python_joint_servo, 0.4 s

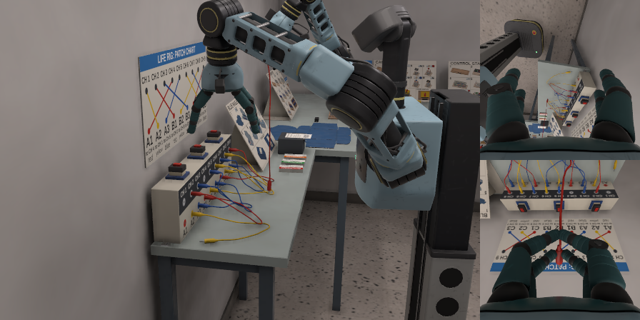R joints 147 55 -86 100 106 -113 -38, 398 -263 501, 56 -6 -83, 10 100 0, 0, tips 18 -6 129, 19 4 128, -19 9 130, -19 -12 130. L joints 151 49 -123 81 -45 106 35, 439 274 404, 2 -20 -98, 100 8 0, 112, tips 19 66 131, 19 -66 131, -19 -66 131, -19 66 131. Torso joints 693. Base. Camera 289 1290 638, 11 -95 -29, -99 -11 -1
right.servo_j([2.572, 0.964, -1.493, 1.749, 1.844, -1.969, -0.655])
right.gripper.move(0.000)
right.move_thumb(0.018, -0.006, 0.129)
right.move_index(0.019, 0.004, 0.128)
right.move_middle(-0.019, 0.009, 0.130)
right.move_ring(-0.019, -0.012, 0.130)
left.servo_j([2.643, 0.847, -2.142, 1.411, -0.784, 1.848, 0.619])
left.gripper.move(0.112)
left.move_thumb(0.019, 0.066, 0.131)
left.move_index(0.019, -0.066, 0.131)
left.move_middle(-0.019, -0.066, 0.131)
left.move_ring(-0.019, 0.066, 0.131)
torso.move(0.693)
base.move(0.000, 0.000, 0.000)

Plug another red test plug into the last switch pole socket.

right.servo_j([2.586, 0.860, -1.487, 1.752, 1.899, -1.953, -0.533])
right.move_thumb(0.018, 0.008, 0.121)
right.move_index(0.019, -0.017, 0.114)
right.move_middle(-0.019, -0.019, 0.113)
right.move_ring(-0.019, 0.016, 0.114)
left.servo_j([2.644, 0.845, -2.141, 1.406, -0.782, 1.851, 0.619])
torso.move(0.691)
